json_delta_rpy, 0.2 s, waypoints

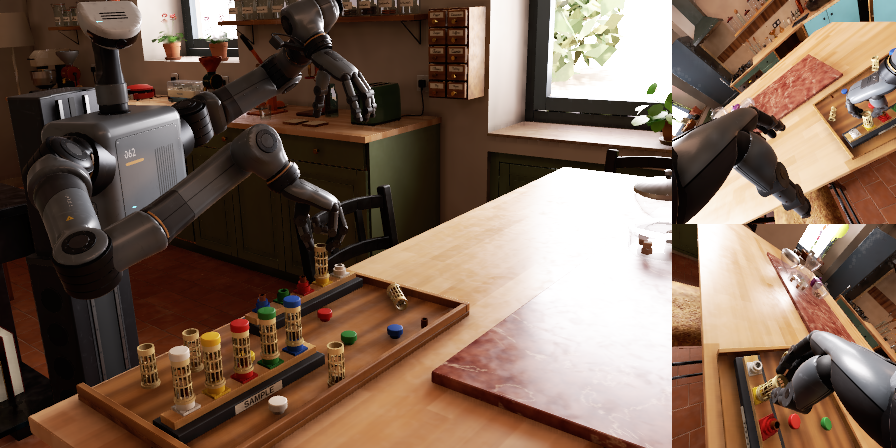R 544 -62 123, 0 0 -100, 91 42 0, 20, tips 17 28 124, 25 64 125, 6 64 125, -13 40 64. L 504 161 335, 0 0 -100, -97 26 0, 96, tips 17 13 122, 29 -106 123, 6 -107 125, -18 -107 121. Camera 1047 -1196 549, -37 88 -30, 93 37 -4

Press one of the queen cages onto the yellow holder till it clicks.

{"right": {"position": {"x": -0.6, "y": 0.0, "z": 0.2}, "rotation": {"roll": 0.3, "pitch": 0.5, "yaw": 0.0}, "grip": 0.22, "thumb": {"thumb_x": 0.0, "thumb_y": -1.2, "thumb_z": 0.1}, "index": {"index_x": 0.0, "index_y": 1.0, "index_z": 0.0}, "middle": {"middle_x": 0.0, "middle_y": 1.0, "middle_z": 0.0}, "ring": {"ring_x": 0.0, "ring_y": 0.0, "ring_z": 0.8}}, "left": {"position": {"x": 0.1, "y": -0.1, "z": 0.2}, "rotation": {"roll": 0.1, "pitch": 0.3, "yaw": 0.4}}}
